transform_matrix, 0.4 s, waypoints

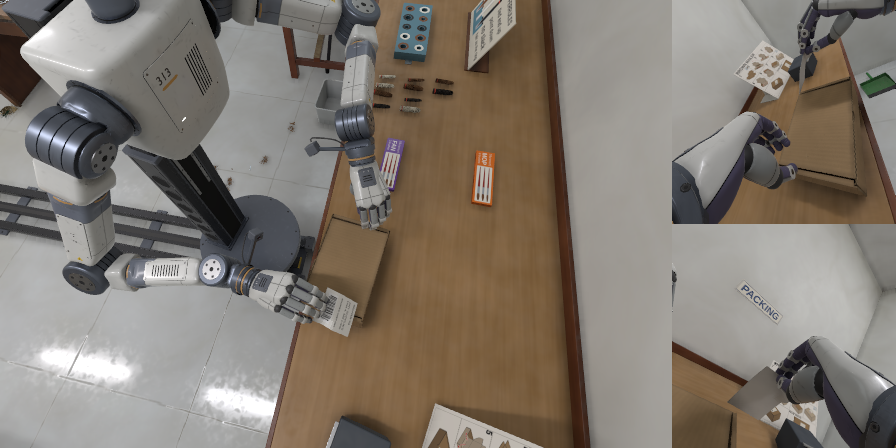R 524 -274 986, 88 1 -47, 47 1 88, 0, tips 16 46 121, 21 56 125, 4 56 126, -12 52 120, -27 52 109. L 532 -39 939, 10 -15 -98, -60 78 -18, 28, tips 15 -26 124, 21 -68 125, 4 -70 125, -12 -68 122, -28 -70 109. Base. Camera 629 -393 1676, -18 38 -90, 93 38 -3
right matrix: -0.014 0.474 0.881 0.524 1.000 0.005 0.014 -0.274 0.002 0.881 -0.474 0.986; gripper: 0.000; thumb: 0.016 0.046 0.121; index: 0.021 0.056 0.125; middle: 0.004 0.056 0.126; ring: -0.012 0.052 0.120; little: -0.027 0.052 0.109
left matrix: -0.794 -0.599 0.103 0.532 -0.607 0.781 -0.148 -0.039 0.008 -0.180 -0.984 0.939; gripper: 0.028; thumb: 0.015 -0.026 0.124; index: 0.021 -0.068 0.125; middle: 0.004 -0.070 0.125; ring: -0.012 -0.068 0.122; little: -0.028 -0.070 0.109
base: 0.000 0.000 0.000

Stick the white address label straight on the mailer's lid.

right matrix: -0.023 0.473 0.881 0.529 1.000 0.009 0.021 -0.186 0.002 0.881 -0.473 0.987; thumb: 0.017 0.058 0.116; index: 0.020 0.044 0.121; middle: 0.004 0.050 0.123
left matrix: -0.856 -0.508 0.098 0.544 -0.517 0.839 -0.169 -0.040 0.004 -0.196 -0.981 0.934; gripper: 0.018; thumb: 0.015 -0.032 0.124; index: 0.021 -0.065 0.125; middle: 0.004 -0.066 0.125; ring: -0.012 -0.061 0.122; little: -0.028 -0.063 0.109
